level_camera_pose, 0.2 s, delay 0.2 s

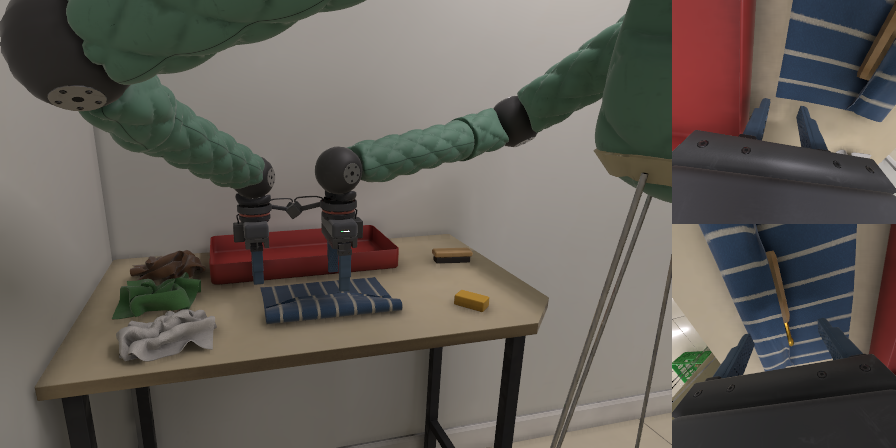R 4 355 865, 0 100 -1, -22 0 98, 90. L -166 379 927, 1 100 -4, 21 -4 -98, 39. Base. Camera 417, 0 28 96, 100 0 0
R501589466500600499478500598090 L458595482501600496521496402039 B500500500

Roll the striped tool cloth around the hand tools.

R497593458
